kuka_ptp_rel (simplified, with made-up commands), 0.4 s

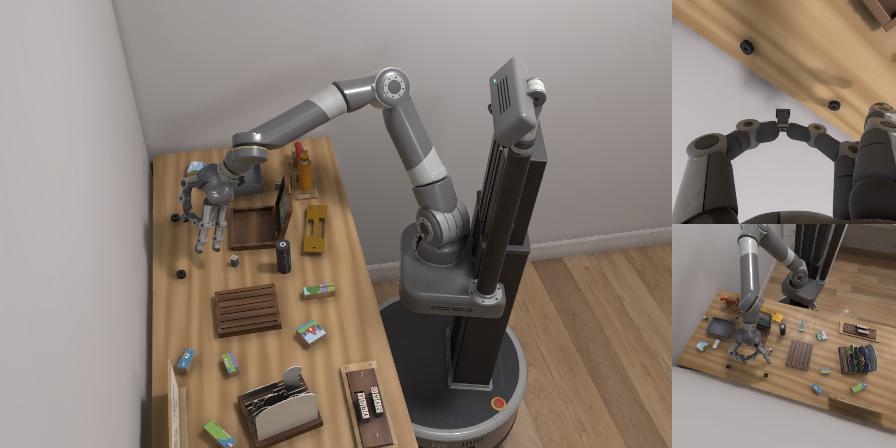R joints 53 38 81 100 -75 48 -99, 745 70 135, 64 12 -76, -57 73 -37, 8, tips 0 -18 158, 30 114 166, 0 13 160, -30 111 168. Torso joints 514. Base. Camera 254 1374 1433, 5 -71 -71, -100 -8 1

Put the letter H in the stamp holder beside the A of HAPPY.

PTP_REL {A1 3.22, A2 -8.17, A3 7.37, A4 12.21, A5 -4.85, A6 -9.74, A7 15.16}
GRIP(0.0)
SET_torso({t1 -1.3})
